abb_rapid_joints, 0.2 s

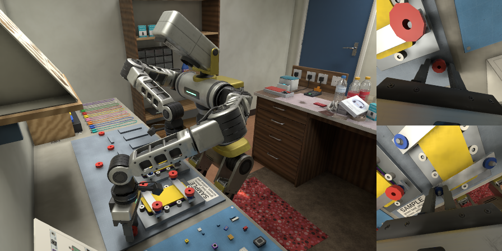R joints 112 -15 -107 95 -68 67 -57, 279 138 915, 0 0 -100, -37 -93 0, 19. L joints 104 43 -123 74 -73 71 -11, 532 317 875, 0 -1 -100, 57 82 0, 42. Torso joints 374. Base. Camera 648 832 1425, -48 -77 -42, -84 54 -3
T_ROB_R: MoveAbsJ [112.4,-14.6,-107.1,94.5,-68.2,66.9,-57.1], vmax, fine, tool0;
T_ROB_R: g_MoveTo 18.7;
T_ROB_L: MoveAbsJ [103.8,43.4,-122.7,73.6,-72.9,70.9,-10.7], vmax, fine, tool0;
T_ROB_L: g_MoveTo 41.8;
Set_torso [373.9];
Set_base [0.0,0.0,0.0];

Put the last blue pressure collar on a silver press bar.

T_ROB_R: g_MoveTo 30.7;
T_ROB_L: MoveAbsJ [103.9,43.2,-122.9,73.7,-73.2,71.0,-10.3], vmax, fine, tool0;
T_ROB_L: g_MoveTo 23.8;
Set_base [-0.1,0.0,0.0];
